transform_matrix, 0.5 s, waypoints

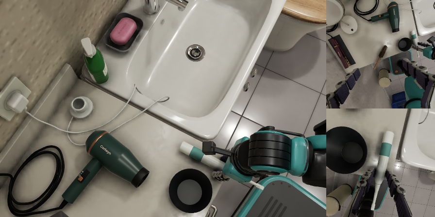R 464 58 25, 17 3 -99, 17 -98 0, 38. L 495 344 325, 0 0 -100, 0 -100 0, 116. Camera 483 253 827, 23 -26 -94, -78 -62 -2
right matrix: 0.970 0.173 0.170 0.464 0.170 -0.985 0.030 0.058 0.172 0.000 -0.985 0.025; gripper: 0.038
left matrix: 1.000 0.000 -0.002 0.495 0.000 -1.000 -0.001 0.344 -0.002 0.001 -1.000 0.325; gripper: 0.116

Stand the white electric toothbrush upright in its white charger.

right matrix: 0.970 0.173 0.170 0.463 0.170 -0.985 0.030 0.058 0.172 0.000 -0.985 0.027
left matrix: 1.000 0.000 -0.002 0.496 0.000 -1.000 -0.001 0.344 -0.002 0.001 -1.000 0.325
